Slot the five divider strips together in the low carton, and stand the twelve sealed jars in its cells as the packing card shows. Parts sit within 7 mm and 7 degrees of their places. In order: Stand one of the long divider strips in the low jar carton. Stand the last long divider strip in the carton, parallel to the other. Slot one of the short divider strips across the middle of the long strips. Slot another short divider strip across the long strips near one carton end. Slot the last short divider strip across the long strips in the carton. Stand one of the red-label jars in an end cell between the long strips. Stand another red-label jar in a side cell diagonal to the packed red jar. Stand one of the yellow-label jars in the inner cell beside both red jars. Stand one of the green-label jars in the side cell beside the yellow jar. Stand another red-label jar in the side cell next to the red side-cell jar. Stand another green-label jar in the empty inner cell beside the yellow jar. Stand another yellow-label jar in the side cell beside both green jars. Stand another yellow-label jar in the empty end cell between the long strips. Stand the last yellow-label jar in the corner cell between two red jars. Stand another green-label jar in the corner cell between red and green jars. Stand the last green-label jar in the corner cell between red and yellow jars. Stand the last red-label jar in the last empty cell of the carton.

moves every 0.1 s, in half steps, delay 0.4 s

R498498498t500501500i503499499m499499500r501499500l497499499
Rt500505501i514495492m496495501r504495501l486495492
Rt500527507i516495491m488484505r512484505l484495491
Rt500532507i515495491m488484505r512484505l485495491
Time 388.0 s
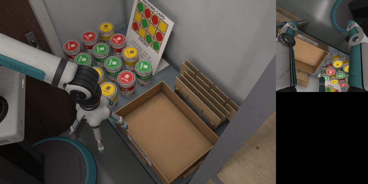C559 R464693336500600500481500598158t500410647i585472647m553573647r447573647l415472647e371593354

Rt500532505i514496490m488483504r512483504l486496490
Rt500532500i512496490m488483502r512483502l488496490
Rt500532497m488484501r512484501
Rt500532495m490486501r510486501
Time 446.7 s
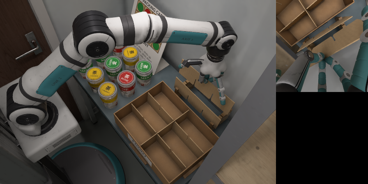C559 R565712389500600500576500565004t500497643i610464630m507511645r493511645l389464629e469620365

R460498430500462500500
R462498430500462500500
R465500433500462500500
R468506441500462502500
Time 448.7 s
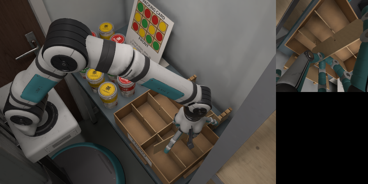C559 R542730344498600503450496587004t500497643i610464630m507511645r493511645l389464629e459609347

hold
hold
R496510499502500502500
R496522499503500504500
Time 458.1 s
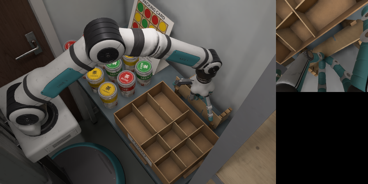C559 R561743388500600500580500560005t500496643i610464630m508511644r493511645l389464629e476628367

R451458491500474502500
R437482490502466502500
R431492491502462500500
R431498489500462500500
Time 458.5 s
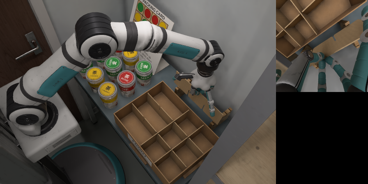C559 R560729388501600500579500561004t500496643i610464630m508511644r493511645l389464629e471622366

R431498489500462502500
R431500489500462502500
R431498489502462502500
R433498489502462502500
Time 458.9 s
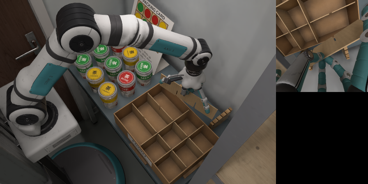C559 R547726386500600501561499579004t500496643i610464630m508511644r493511645l389464629e462613364

R439500489500462500500
R452502493500462500500
R464504495502462500500
R473508495502462502500
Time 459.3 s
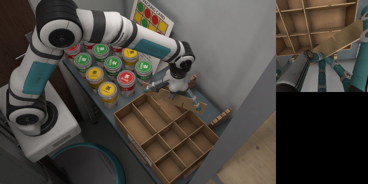C559 R534726384499600501540499592004t500496643i610464630m508511644r493511645l389464629e452606362

R478508494502462502500
R480508494500462500500
R479508496500462500500
R479508496502462500500
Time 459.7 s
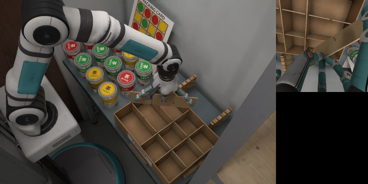C559 R523727382499600502509498600004t500496643i610464630m508511644r493511645l389464629e446602360

R481508496502462500500
R481508496502462500500
R481508496502462500500
R481508496502466500500
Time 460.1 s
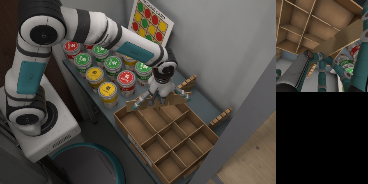C559 R519729381498600502480497598004t500496643i610464630m508511644r493511645l389464629e444601360

R483506495502472500500
R487504496502480500500
R491502498500486500500
hold
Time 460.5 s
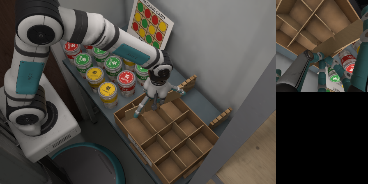C559 R515731381497600503453496588004t500496643i610464630m508511644r493511645l389464629e443600359

hold
R498498498502500500500
hold
hold
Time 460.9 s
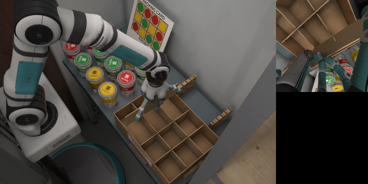C559 R513732380497600503441496581004t500496643i610464630m508511644r493511645l389464629e442600359

R500510498497500496500
R500520498497500494500
R498528498499500494500
R498532498
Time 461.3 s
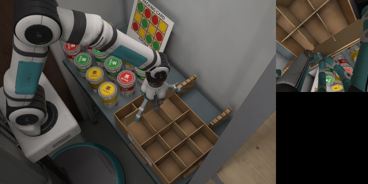C559 R513732381497600504441495581004t500496643i610464630m508511644r493511645l389464629e442600359

R498540498
R500546498
R500550498
R500550498
